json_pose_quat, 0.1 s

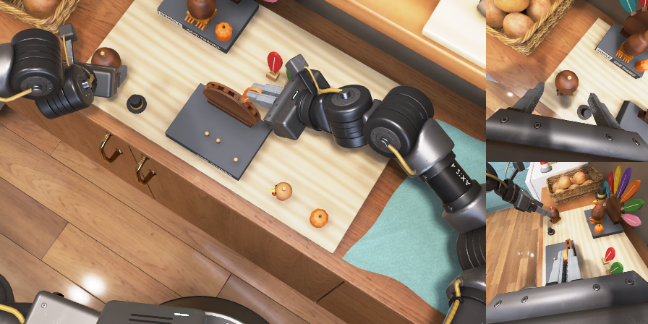R 562 70 195, 16 77 -62, 98 -20 1, 5. L 540 378 100, 56 13 -82, 22 -97 0, 84. Camera 137 -52 1278, 27 9 -96, 35 -93 1
{"right": {"position": [0.562, 0.070, 0.195], "rotation": [0.274, -0.697, -0.568, -0.342], "gripper": 0.005}, "left": {"position": [0.540, 0.378, 0.100], "rotation": [0.034, -0.948, -0.108, -0.298], "gripper": 0.084}}

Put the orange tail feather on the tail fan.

{"right": {"position": [0.563, 0.072, 0.190], "rotation": [0.274, -0.697, -0.568, -0.341], "gripper": 0.000}}
